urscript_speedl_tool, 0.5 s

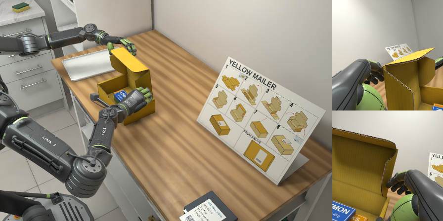R -121 792 1002, 11 69 71, 68 -57 45, 64, tips 15 11 122, 21 91 125, 4 91 125, -13 91 121, -27 92 108. L -191 726 1222, 44 66 -61, -79 60 7, 74, tips 15 -1 124, 21 -90 125, 4 -90 125, -13 -90 122, -27 -92 108. Base. Camera 1761, 0 65 76, 100 0 0

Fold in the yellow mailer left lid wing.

speedl(in_tool([0.002, 0.000, 0.002, 0.05, 0.06, -0.08]), a=5) # right
rq_move(38) # right
set_thumb([0.002, 0.000, 0.001]) # right
set_index([0.000, 0.000, 0.000]) # right
set_middle([0.000, 0.000, 0.000]) # right
set_ring([0.000, 0.000, 0.000]) # right
set_little([0.000, 0.000, 0.000]) # right
speedl(in_tool([0.011, -0.010, 0.019, -0.10, 0.15, 0.04]), a=5) # left
rq_move(67) # left
set_thumb([0.002, -0.002, 0.000]) # left
set_index([0.000, 0.000, 0.000]) # left
set_middle([0.000, 0.000, 0.000]) # left
set_ring([0.000, 0.000, 0.000]) # left
set_little([0.000, 0.000, 0.000]) # left
set_base([0.000, 0.000, 0.000])
